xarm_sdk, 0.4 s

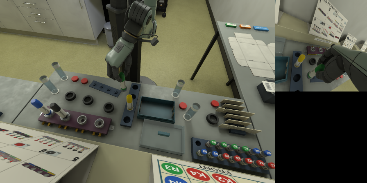R 250 -400 178, 0 1 -100, -12 -99 -1, 19, tips 19 36 148, 32 73 150, 8 74 149, -13 50 69. Base. Camera 572 -648 622, -38 43 -82, 73 68 2
arm.set_servo_cartesian([250.0, -399.8, 178.2, -179.5, 0.2, -6.9])
arm.set_gripper_position(138)
arm.move_thumb(19.4, 35.9, 148.2)
arm.move_index(31.5, 73.4, 150.4)
arm.move_middle(8.3, 74.0, 149.3)
arm.move_ring(-13.3, 49.7, 69.0)
base.move(0.0, 0.0, 0.0)

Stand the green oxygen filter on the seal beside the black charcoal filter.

arm.set_servo_cartesian([236.7, -500.9, 190.0, -180.0, 0.0, 0.7])
arm.set_gripper_position(27)
arm.move_thumb(21.5, 55.1, 142.3)
arm.move_index(29.4, 62.7, 147.1)
arm.move_middle(7.6, 66.5, 146.1)
arm.move_ring(-13.3, 50.6, 67.4)
base.move(0.1, 0.0, 0.0)
